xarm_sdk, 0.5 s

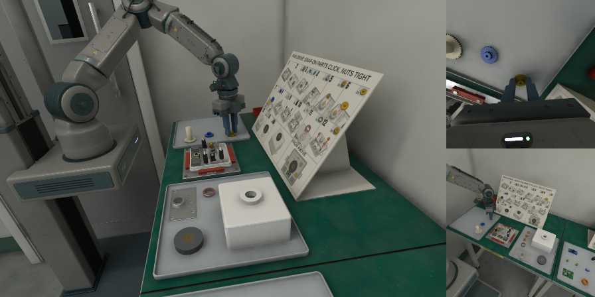R 533 46 23, 1 -1 -100, 84 55 0, 22. Base. Camera 447 -750 376, 6 88 -47, 99 -11 -9
arm.set_servo_cartesian([532.6, 46.3, 23.1, 179.8, 0.6, 123.4])
arm.set_gripper_position(167)
base.move(0.0, 0.0, 0.0)

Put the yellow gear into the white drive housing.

arm.set_servo_cartesian([532.6, 46.3, 23.3, 179.8, 0.7, 123.4])
arm.set_gripper_position(0)
